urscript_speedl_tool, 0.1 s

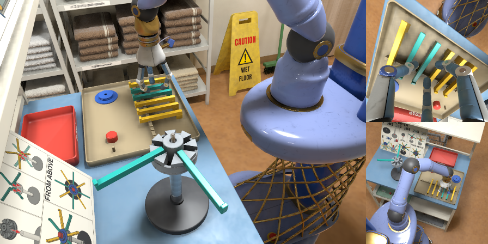R -107 520 778, 1 100 -1, 31 -1 -95, 40, tips 0 -28 147, 24 14 147, -24 14 147. Base. Camera 585, -1 66 75, 100 2 0

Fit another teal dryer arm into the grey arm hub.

speedl(in_tool([0.000, 0.000, 0.000, 0.00, 0.00, 0.00]), a=5)
rq_move(181)
set_thumb([0.000, 0.000, 0.000])
set_index([0.000, 0.000, 0.000])
set_middle([0.000, 0.000, 0.000])
set_base([0.000, 0.000, 0.00])
